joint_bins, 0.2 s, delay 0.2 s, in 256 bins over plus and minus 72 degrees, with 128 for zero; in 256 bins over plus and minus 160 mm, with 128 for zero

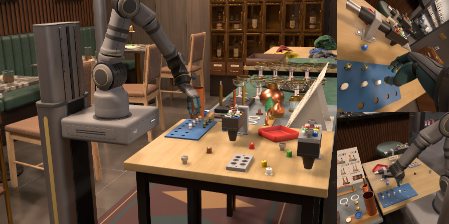R joints 7 11 56 137 -61 55 133, 336 142 73, 1 0 -100, 76 -65 1, 21, tips 12 22 105, 20 56 105, 5 56 105. Torso joints 519. Base. Camera 857 -1341 488, -38 89 -25, 92 38 -3

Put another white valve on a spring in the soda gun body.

128 128 128 128 128 128 129 66 128 128 128 128 128 128 128 128 128 128 128 128 128
